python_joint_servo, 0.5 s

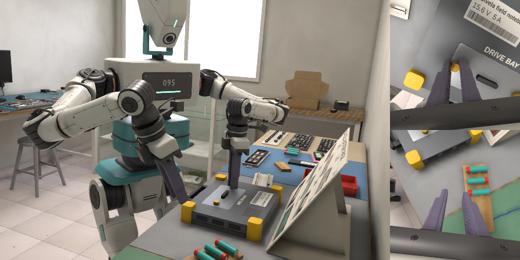R joints 67 43 -47 82 -91 97 -49, 541 -216 150, 5 42 -91, 99 -12 0, 28. L joints 69 32 -73 114 -104 102 141, 390 108 58, 0 0 -100, 90 -44 0, 17. Torso joints 328. Base. Camera 1172 -663 492, -77 59 -23, 60 80 5
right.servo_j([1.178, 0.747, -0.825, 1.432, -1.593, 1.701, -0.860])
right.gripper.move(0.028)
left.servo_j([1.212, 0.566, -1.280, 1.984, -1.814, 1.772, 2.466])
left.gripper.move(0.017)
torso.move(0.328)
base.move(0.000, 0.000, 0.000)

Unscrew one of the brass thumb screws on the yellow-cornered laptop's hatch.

left.servo_j([1.198, 0.563, -1.265, 1.984, -1.822, 1.783, 2.901])
left.gripper.move(0.028)
